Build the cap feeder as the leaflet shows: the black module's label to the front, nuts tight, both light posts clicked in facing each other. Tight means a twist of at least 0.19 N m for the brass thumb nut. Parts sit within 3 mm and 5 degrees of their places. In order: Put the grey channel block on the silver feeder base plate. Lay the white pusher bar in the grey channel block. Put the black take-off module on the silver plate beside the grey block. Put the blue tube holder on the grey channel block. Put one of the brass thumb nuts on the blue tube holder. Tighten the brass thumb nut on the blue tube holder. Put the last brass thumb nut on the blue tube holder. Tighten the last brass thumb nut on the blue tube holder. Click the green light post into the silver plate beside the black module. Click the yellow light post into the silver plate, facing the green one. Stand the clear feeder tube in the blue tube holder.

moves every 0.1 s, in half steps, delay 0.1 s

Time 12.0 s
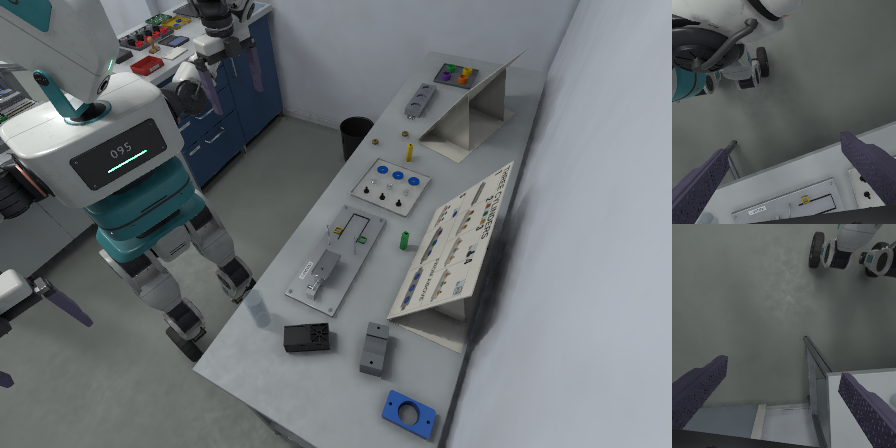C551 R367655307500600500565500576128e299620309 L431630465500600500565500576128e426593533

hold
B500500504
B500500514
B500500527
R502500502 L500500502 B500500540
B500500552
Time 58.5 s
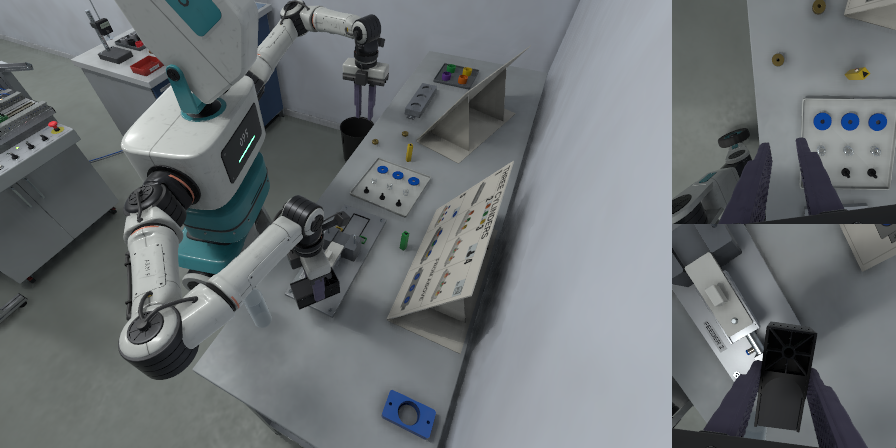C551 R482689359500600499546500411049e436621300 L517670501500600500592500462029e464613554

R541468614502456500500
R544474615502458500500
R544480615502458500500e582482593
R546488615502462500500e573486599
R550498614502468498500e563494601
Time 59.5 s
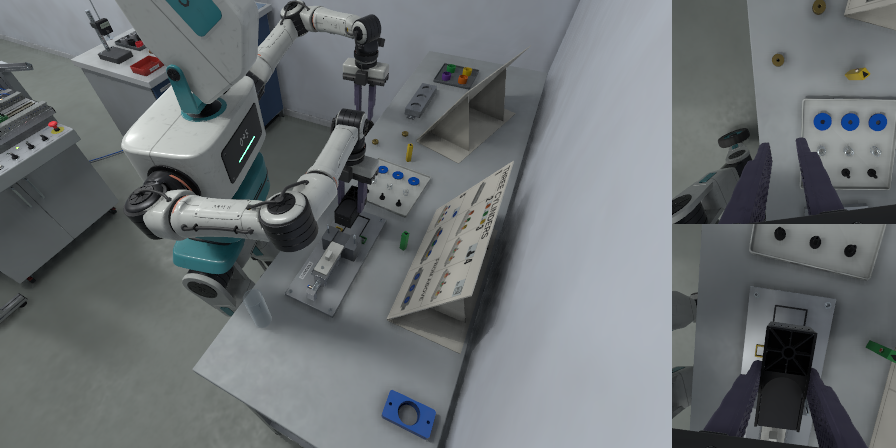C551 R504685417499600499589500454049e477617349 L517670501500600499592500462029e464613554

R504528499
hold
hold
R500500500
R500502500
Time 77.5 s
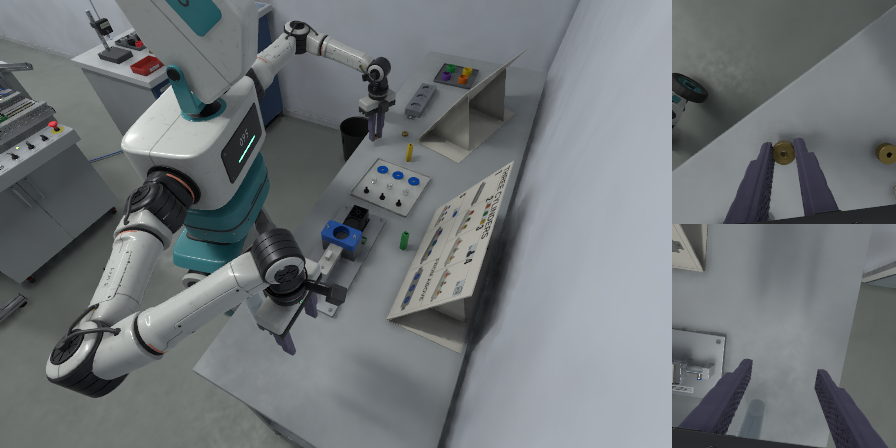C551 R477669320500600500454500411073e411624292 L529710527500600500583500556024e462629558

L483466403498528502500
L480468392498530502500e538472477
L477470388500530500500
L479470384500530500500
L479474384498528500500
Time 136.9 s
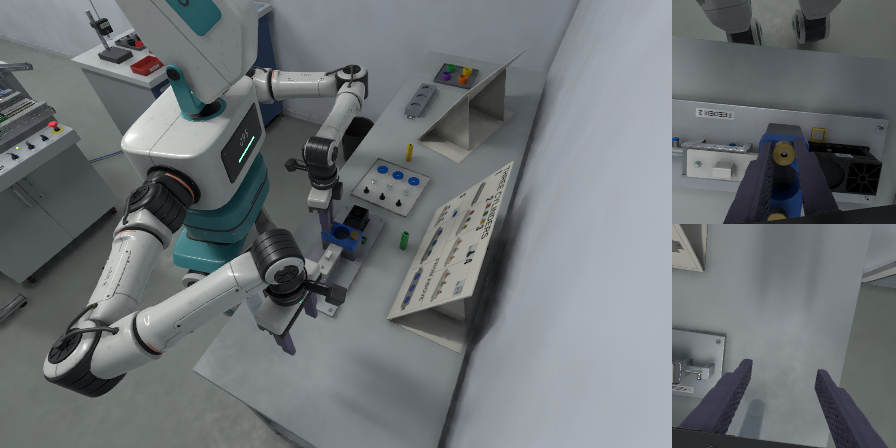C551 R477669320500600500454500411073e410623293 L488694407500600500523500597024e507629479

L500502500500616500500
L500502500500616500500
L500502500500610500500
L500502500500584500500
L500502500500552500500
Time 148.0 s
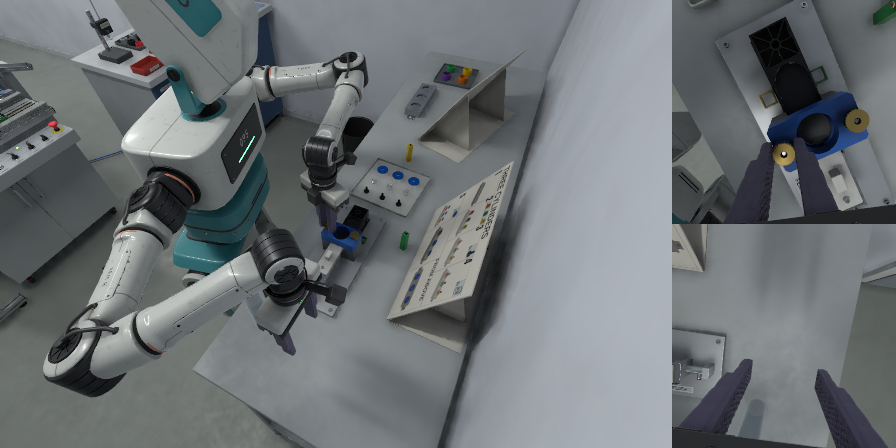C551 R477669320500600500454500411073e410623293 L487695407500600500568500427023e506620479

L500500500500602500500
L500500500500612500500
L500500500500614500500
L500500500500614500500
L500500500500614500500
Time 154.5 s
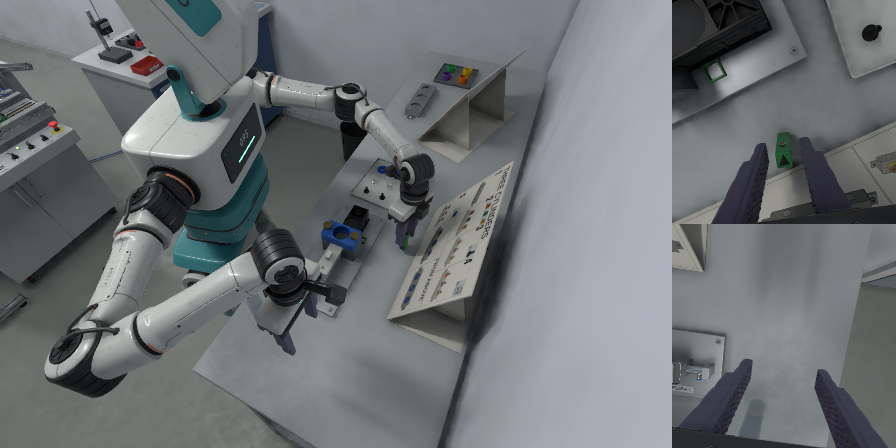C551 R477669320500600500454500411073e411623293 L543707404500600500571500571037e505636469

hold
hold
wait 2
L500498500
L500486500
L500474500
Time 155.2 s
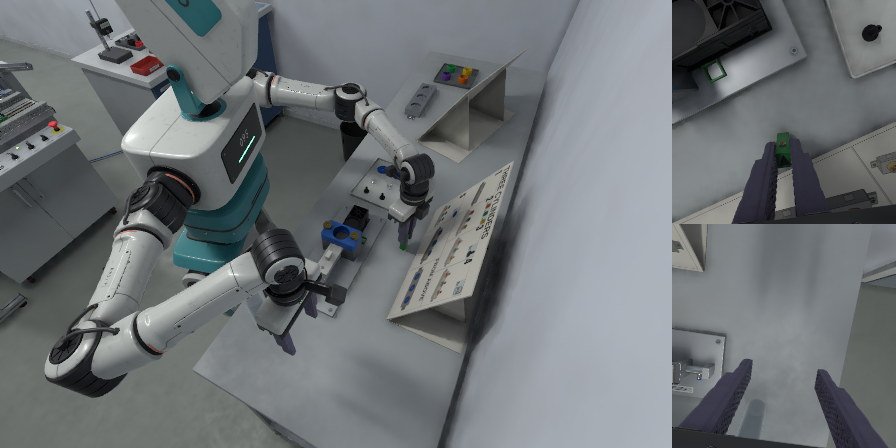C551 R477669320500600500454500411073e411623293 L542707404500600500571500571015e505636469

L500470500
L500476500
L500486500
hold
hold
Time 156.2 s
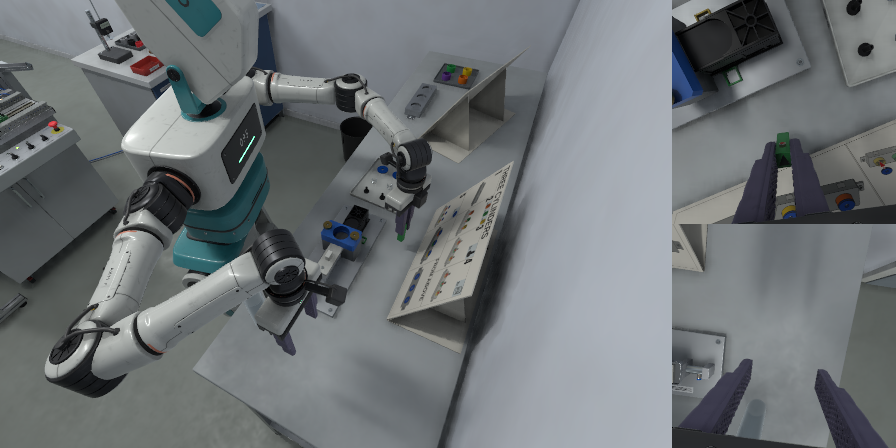C551 R477669320500600500454500411073e411623293 L540697405501600500568500573015e506631472

L403460517500472502500
L400470520500472502500
L418494516500478502500
L441518511500484502500
L468536505
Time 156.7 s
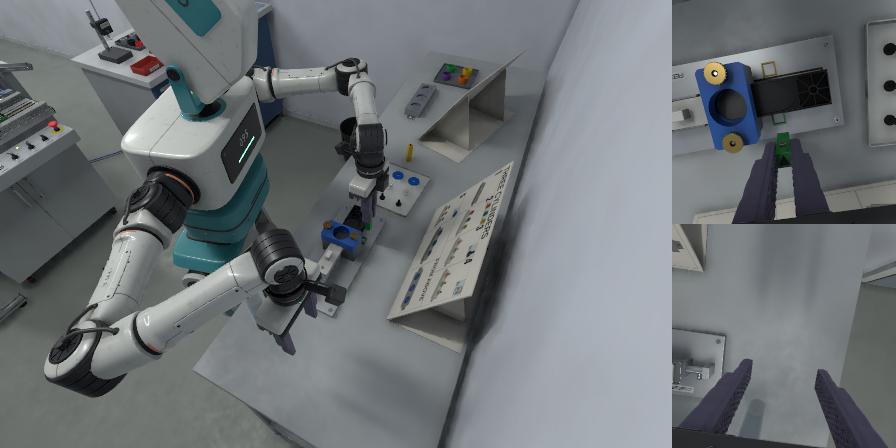C551 R477669320500600500454500411073e411623293 L516688409502600500549499587015e507626484

L490544502
L498544500500500502500
L500538500
L500522498
hold
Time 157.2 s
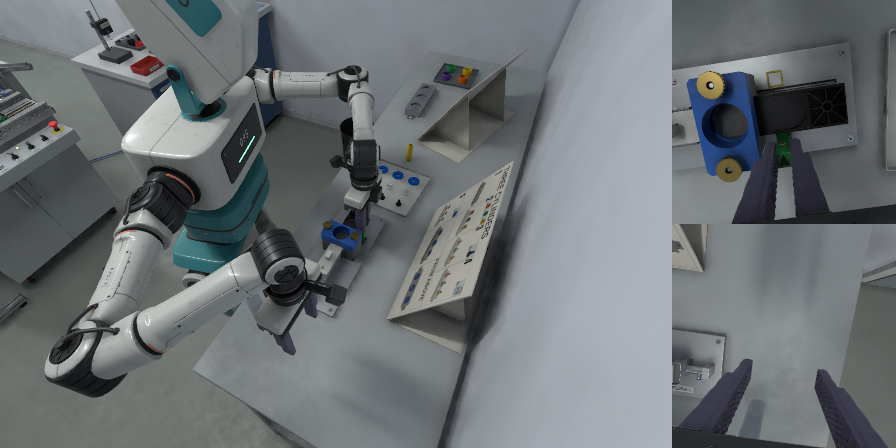C551 R477669320500600500454500411073e411623293 L512700410500600500546500589015e507632484

hold
hold
L500504502
L500508502
L500510500
L502508500
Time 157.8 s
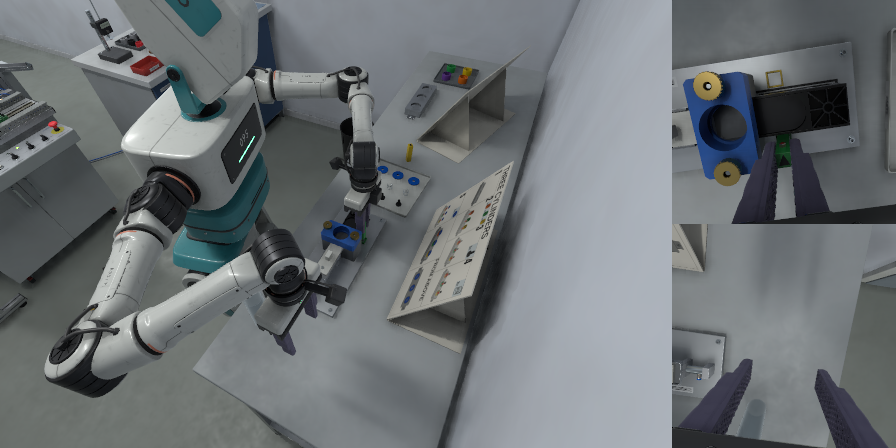C551 R477669320500600500454500411073e411623293 L512701410500600500546500589015e507632485

L502508500
L500508500
L500508500
L500506500
L500504500
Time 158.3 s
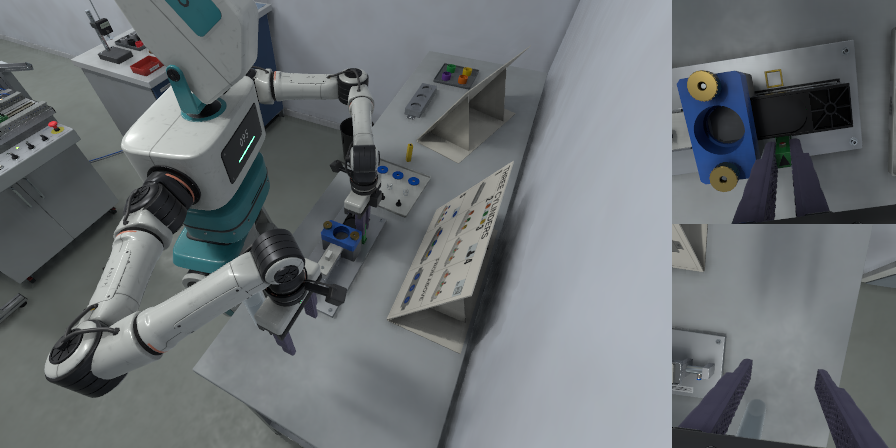C551 R477669320500600500454500411073e411623293 L512703410500600500546500589015e507634484

hold
hold
hold
L500502500
L500506500
L500508500
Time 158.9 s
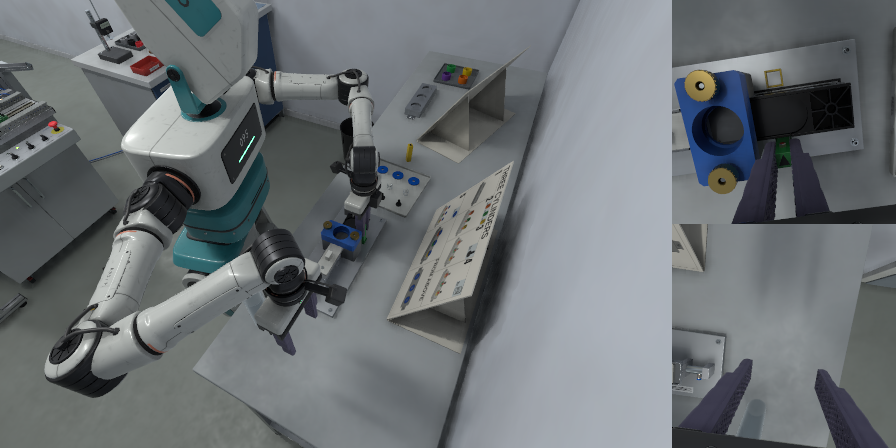C551 R477669320500600500454500411073e411623293 L512704410501600500546500589015e507634484

L500508500
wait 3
L500506502
L500504502
L500502502
L500500500
hold
L500498502
hold
hold
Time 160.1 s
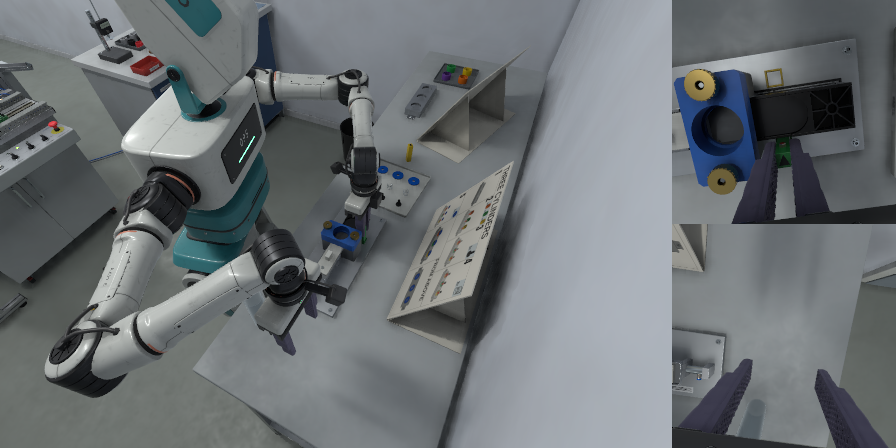C551 R477669320500600500454500411073e411623293 L512704409500600500546500589015e507634484

hold
L500498500502500498514
L500498500502500498509
hold
hold
L500500500500500500500
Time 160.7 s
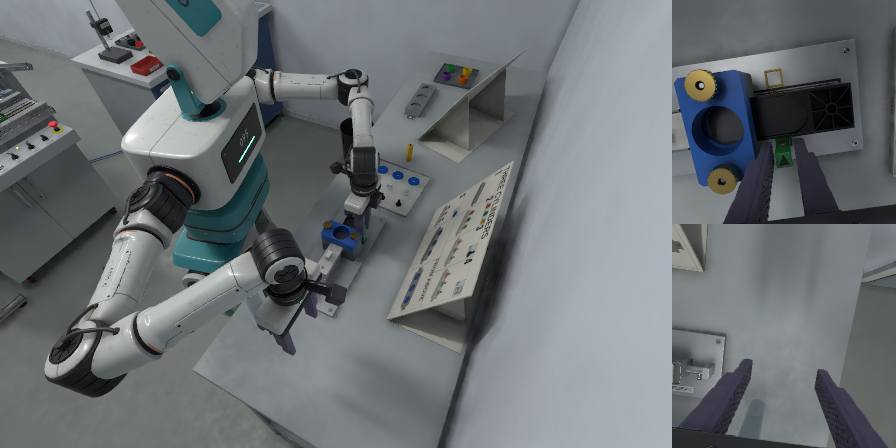C551 R477669320500600500454500411073e411623293 L512704410501600501546499589024e507634484

hold
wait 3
L500476500
L500452502
L503442505500496500500
L505448513500490500512
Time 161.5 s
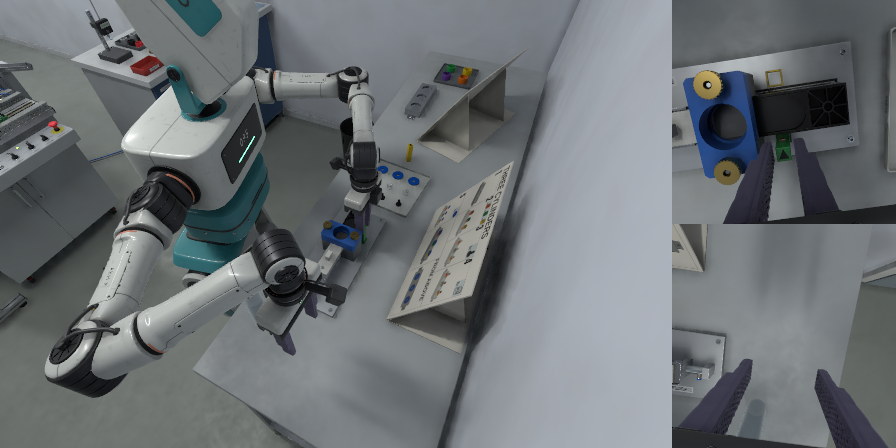C551 R477669320500600500454500411073e411623293 L512699410501600500546499589024e507631484

L518460537500468500500
L531474565500444500500
L544484587500430500500
L549490600500424502500e488490585
L551494603500422502500
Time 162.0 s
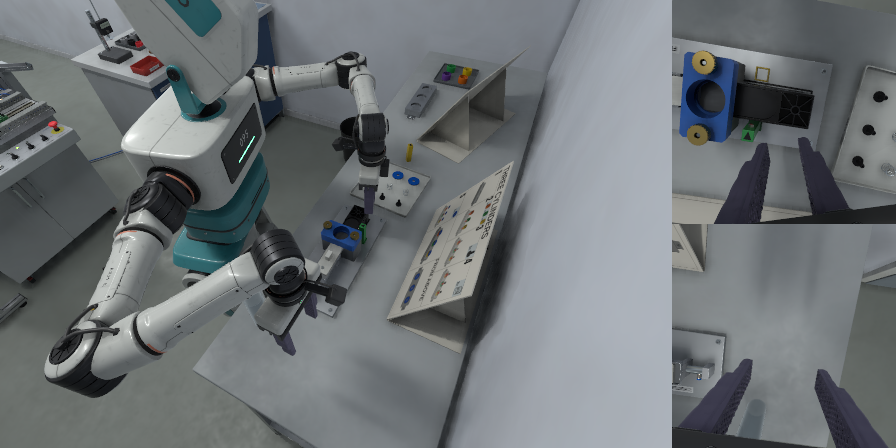C551 R477669320500600500454500411073e411623293 L519689423501600500509499600036e507627497

L552496605500424500500
L552500607500426500500
L554500605500428500500
L554502605502428500500
L552504605502430500500
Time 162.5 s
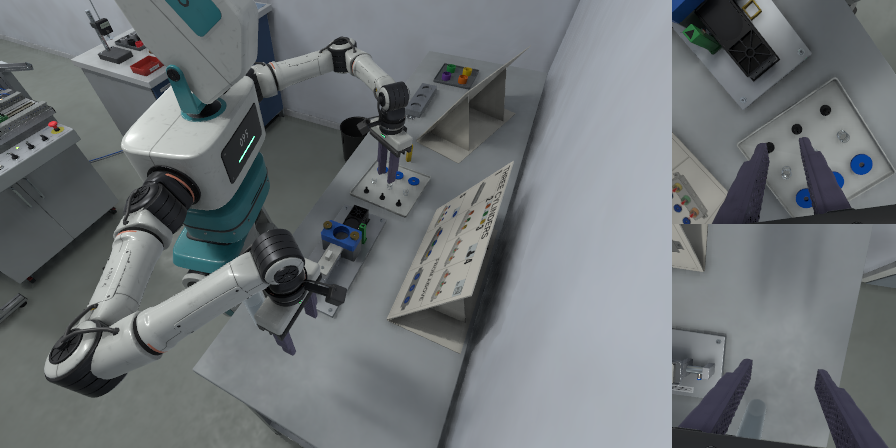C551 R477669320500600500454500411073e410623292 L533688452500600500441500581036e500627519

L552506605500430500500
L552508605500430500500
L553510603502430500500e478496531
L551512603502430500500
L551514599500432498500
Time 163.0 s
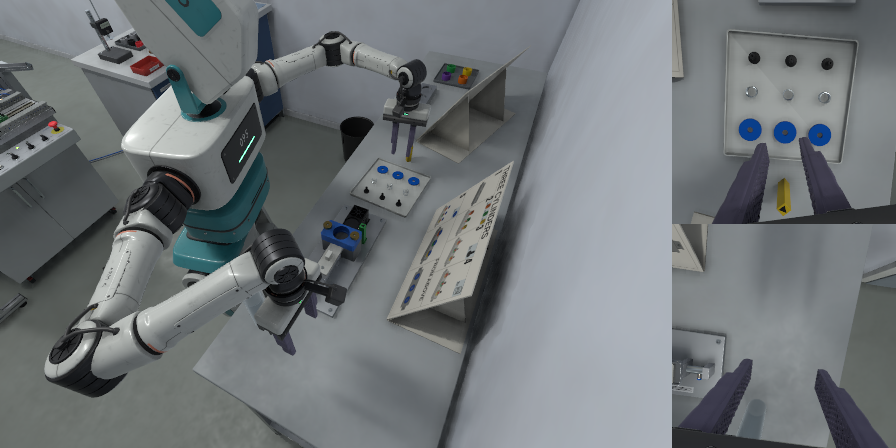C551 R477669320500600500454500411073e411624293 L548690481499600500403499525036e493628532

L544520591500440500500
L533524566502462500500
L521524540502484498500
L510516518502494498500
L503506505
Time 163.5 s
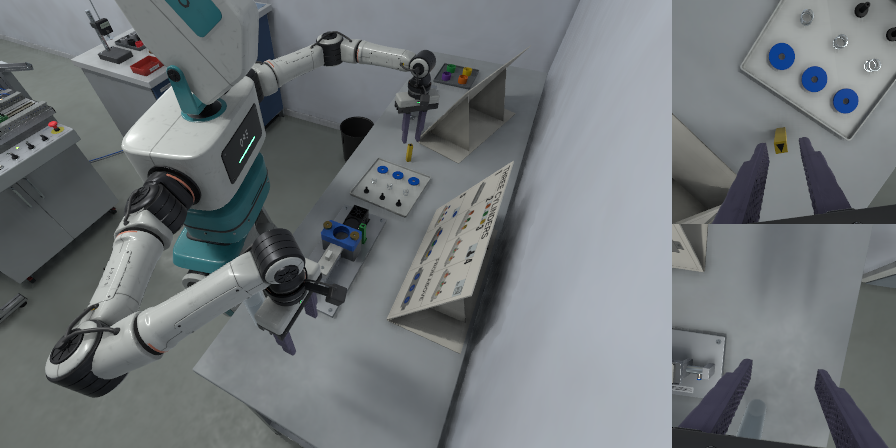C551 R477669320500600500454500411073e411624293 L558695502500600499402499481036e491630535

hold
hold
hold
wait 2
L502498498
hold
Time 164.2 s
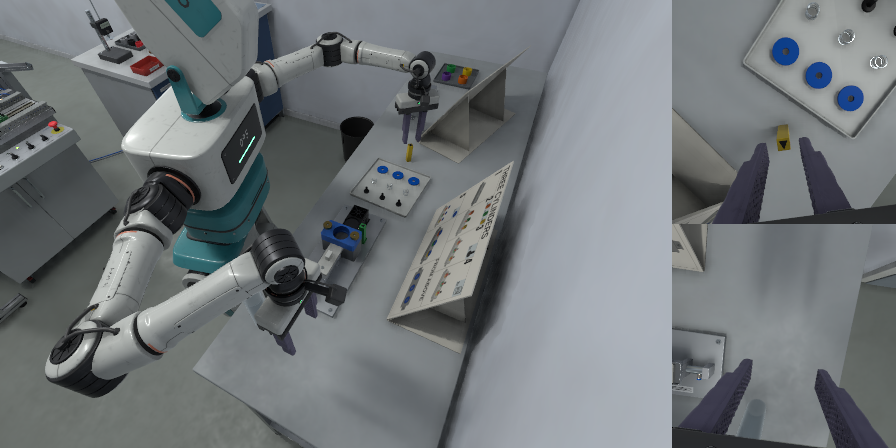C551 R477669320500600500454500411073e411624293 L558696503500600500402500480036e491630535

hold
hold
L500524500
L498546500
L498552502
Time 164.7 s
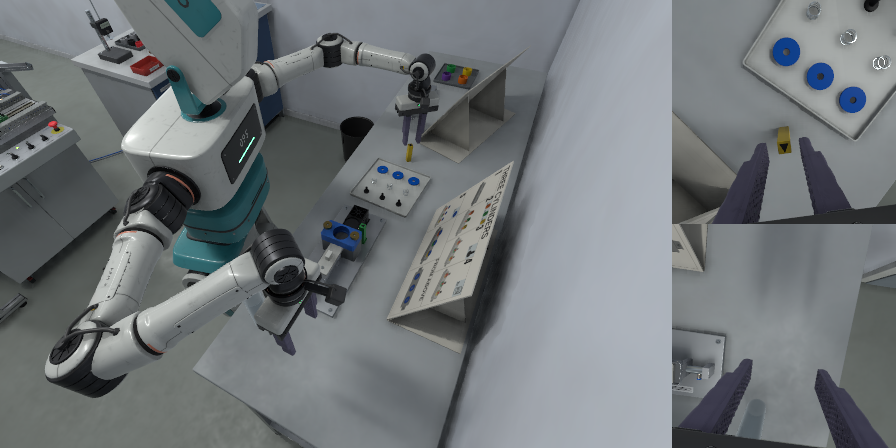C551 R477669320500600500454500411073e411624293 L559699502500600500402500480036e491631535

L500544502
L500528500
hold
hold
L500500500500502500464
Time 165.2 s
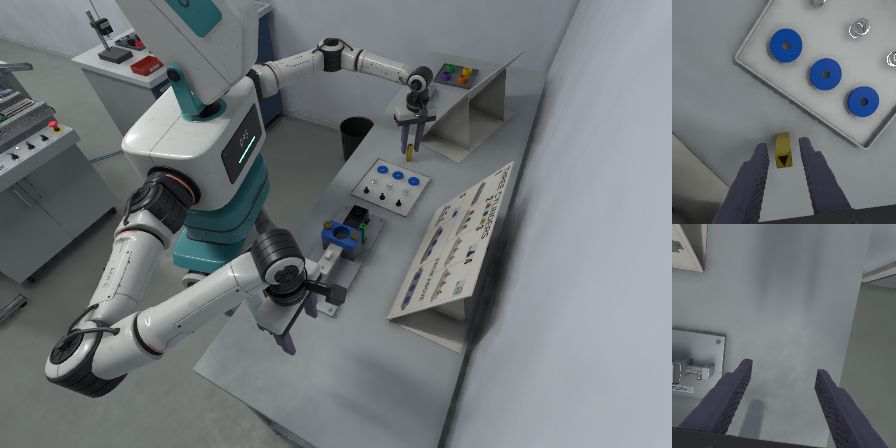C551 R477669320500600500454500411073e411624293 L558707502500600500402500480036e491634535

hold
L500500500500500500500
hold
hold
hold
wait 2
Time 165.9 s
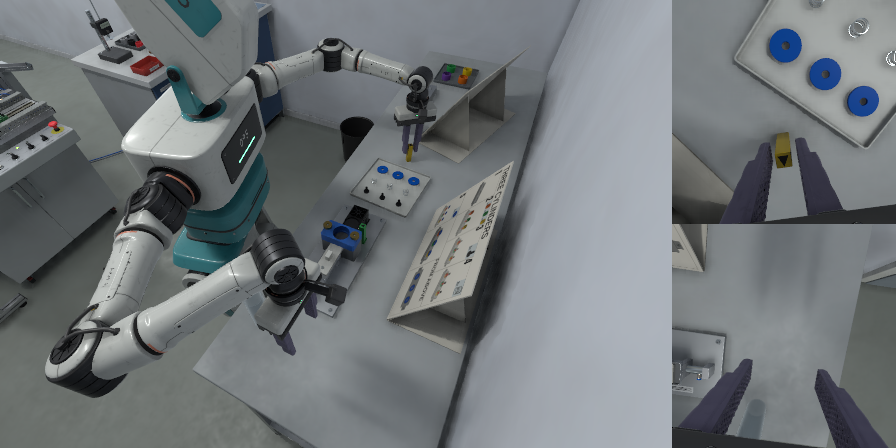C551 R477669320500600500454500411073e411624293 L558707502500600500402500481017e491634535

L500498500
L500486500
L500474500
L500470500
L500474500
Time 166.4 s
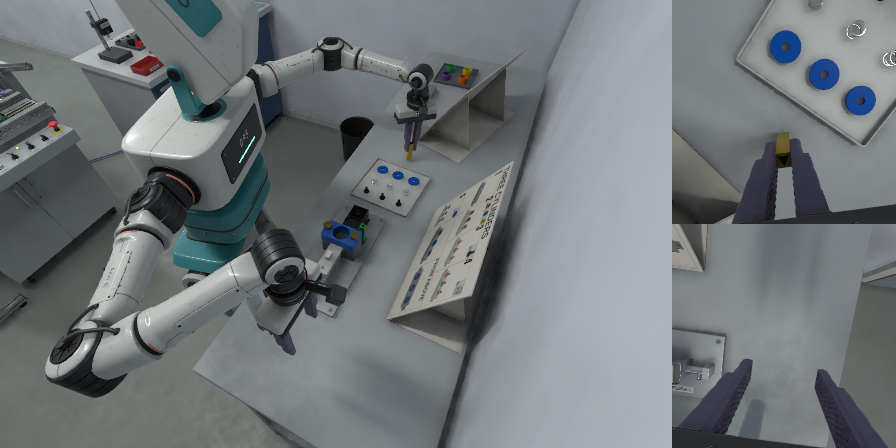C551 R477669320500600500454500411073e411624293 L558704502500600500402500481015e491633535

L500486500
hold
hold
L487482488
L469466472500506500500
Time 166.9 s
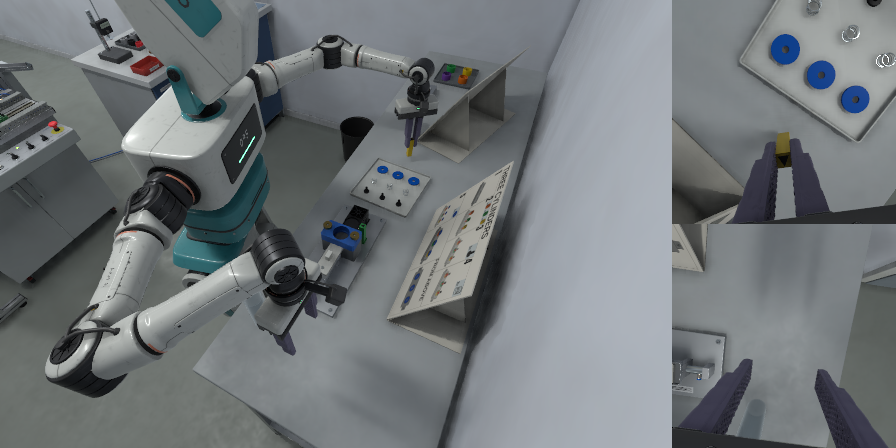C551 R477669320500600500454500411073e411624293 L558701502500600500402500481015e491632535

L444460451500530500500
L426464432500556500500
L417470422500572502500
L416476414500578502500e502488498
L417480410498580502500e510484488
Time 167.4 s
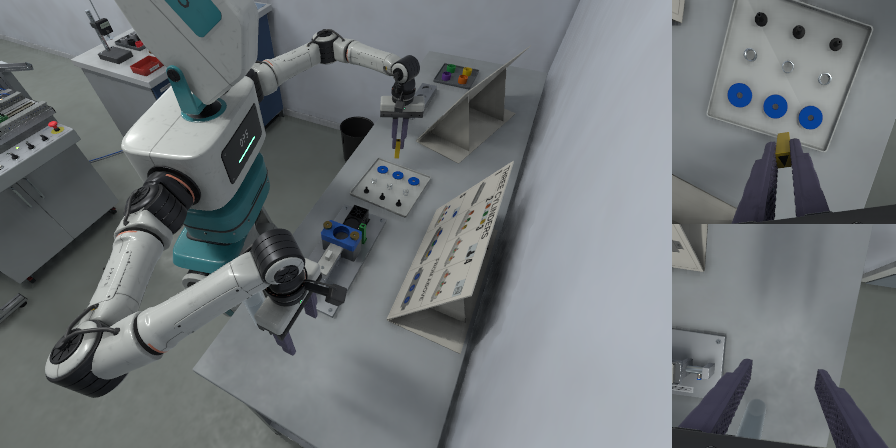C551 R477669320500600500454500411073e411624293 L545692490502600500400502510015e487629539

L418484407499580504500
L420488405501582504500
L421488403500582502500
L425490400498582500500
L427494399498582502500
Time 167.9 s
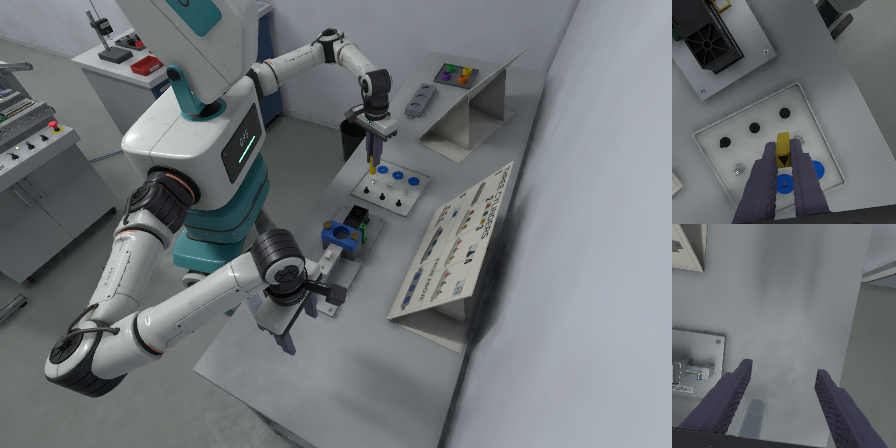C551 R477669320500600500454500411073e411623293 L521687462501600501441500581015e493626532

L430498397498582502500e542490419
L434500396498582502500
L436502395498582500500
L441506398498578500500
L454514412500558500500
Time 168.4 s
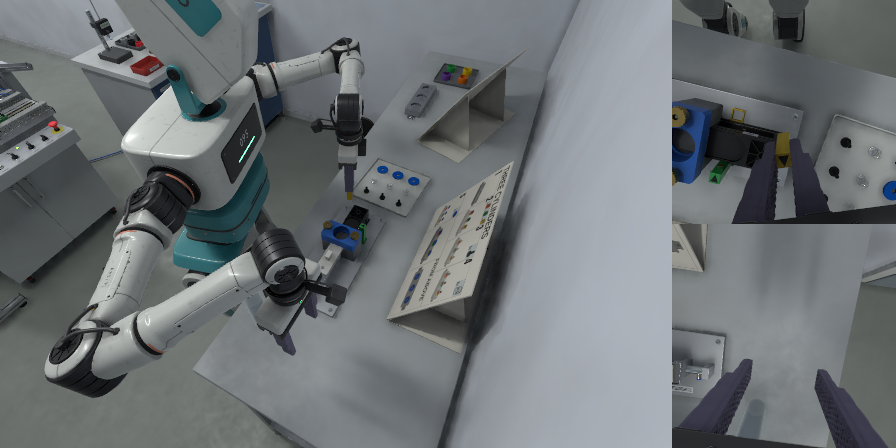C551 R477669320500600500454500411073e411623293 L503686437500600500509500600015e504625509

L467522432498536500500
L484534463498516500500
L495544489
L500546500
L500540502
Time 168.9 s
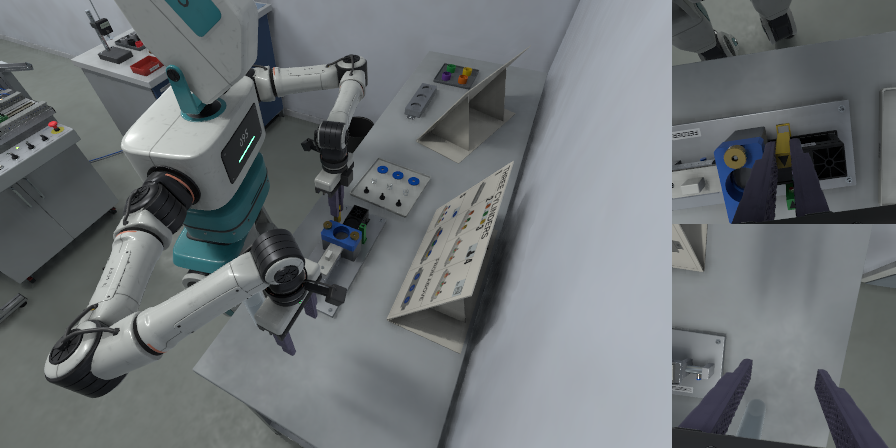C551 R477669320500600500454500411073e411623293 L494693419500600500546500589015e507629493

L500524500
hold
hold
hold
hold
L500504500
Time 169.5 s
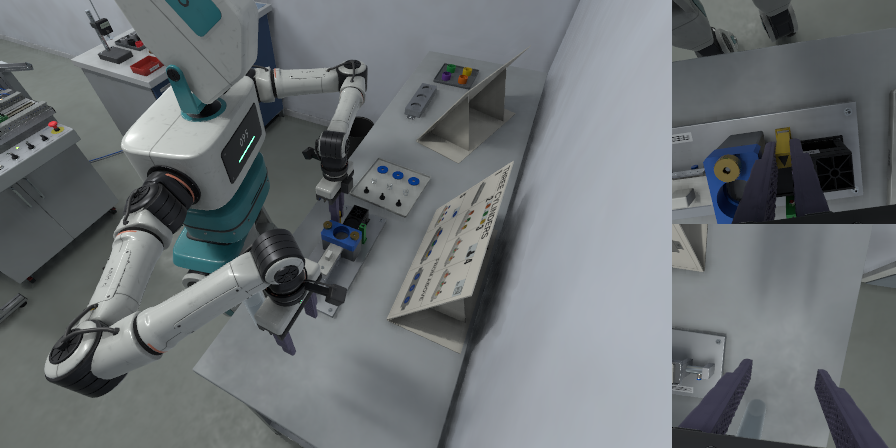C551 R477669320500600500454500411073e411623292 L494700419500600500546500589015e507632493

L500508500
L500510500
L500510500
L500510500
L502508498
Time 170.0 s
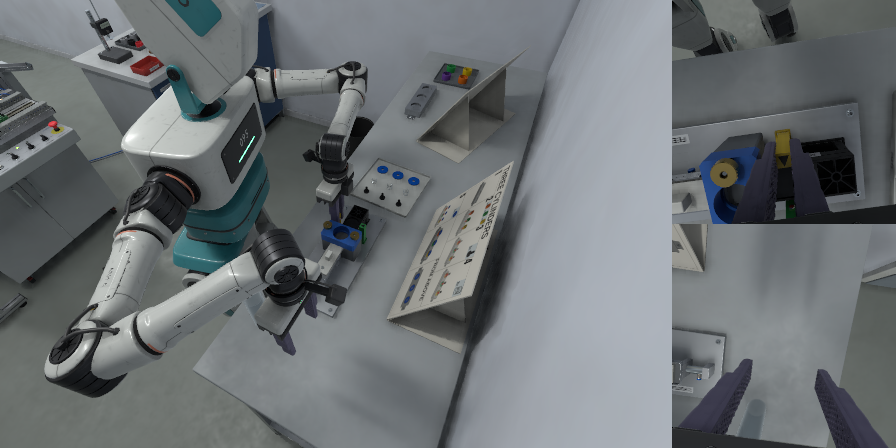C551 R477669320500600500454500411073e411623292 L494702419500600500546500589015e507633493

L500508500
L500508500
hold
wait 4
L498500502
hold
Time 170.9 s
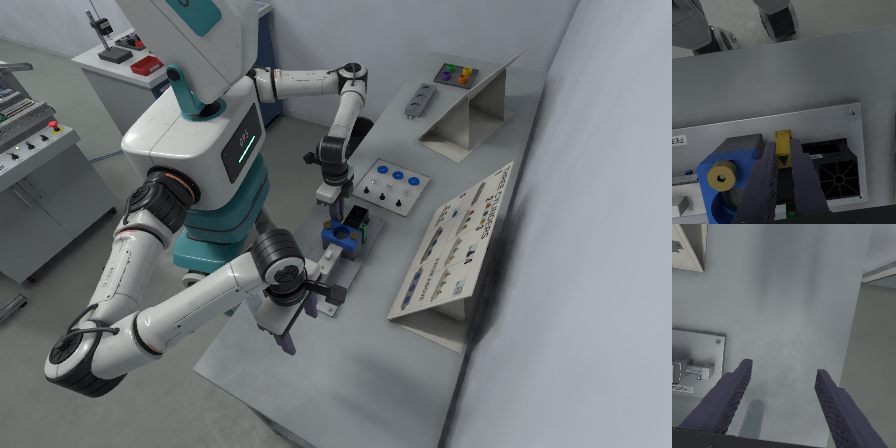C551 R477669320500600500454500411073e411623293 L494704419500600500546500589015e507634493

hold
L500502502
L500506502
L500508502
L498508502
